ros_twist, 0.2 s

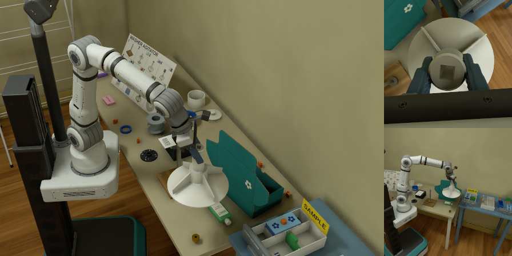R 476 -340 427, 42 -6 -90, -14 -99 0, 40. Base. Camera 341 -1421 1409, 8 78 -62, 100 -9 1

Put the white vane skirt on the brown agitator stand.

twist: {linear: {x: 0.001, y: 0.005, z: 0.000}, angular: {x: 0.00, y: 0.00, z: 0.00}}
gripper: {position: 0.029}
cmd_vel: {linear: {x: -0.162, y: -0.018}, angular: {z: 0.30}}
